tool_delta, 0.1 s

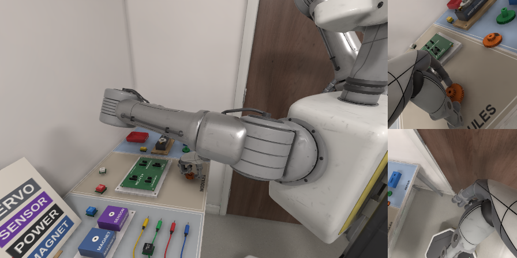R 555 146 691, -64 67 -39, 7 55 83, 104, tips 9 -10 133, 25 112 135, 7 113 135, -11 113 131. L -2 517 604, -2 100 1, 91 2 -40, 20, tips 16 -25 122, 17 -75 123, 7 -48 70, -11 -46 62. Base. Camera 534, 1 44 90, 100 -3 0

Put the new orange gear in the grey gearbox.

R500500500t500500500i500500500m500500500r500500500 L500498467500500500485t500495499i500505499m500500500r500500500 B500500500
